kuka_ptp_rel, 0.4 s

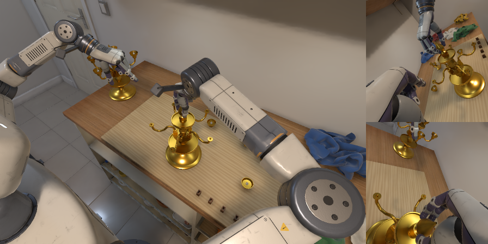R joints 109 31 -87 102 96 -65 22, 517 0 1134, -1 -1 -100, 61 80 -1, 25, tips 15 27 124, 24 66 125, 5 68 125, -10 41 58, -21 40 53. L joints 93 72 -68 104 125 -68 -33, 493 252 1165, 12 -26 -96, -38 88 -28, 64, tips 15 8 124, 15 -99 126, 6 -43 74, -10 -40 66, -22 -39 59. Torso joints 677. Base. Camera 131 -288 1603, 54 40 -74, 59 -81 -1

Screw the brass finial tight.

R: PTP_REL {A1 9.01, A2 -9.06, A3 -7.57, A4 2.70, A5 -11.92, A6 -17.09, A7 53.99}
R: GRIP(9.6)
R: SET_ring({ring_x 0.1, ring_y 0.2, ring_z -1.5})
R: SET_little({little_x -0.4, little_y 1.2, little_z -1.3})
L: PTP_REL {A1 0.13, A2 -0.11, A3 0.02, A4 0.03, A5 -0.08, A6 -0.06, A7 0.21}
L: GRIP(64.0)
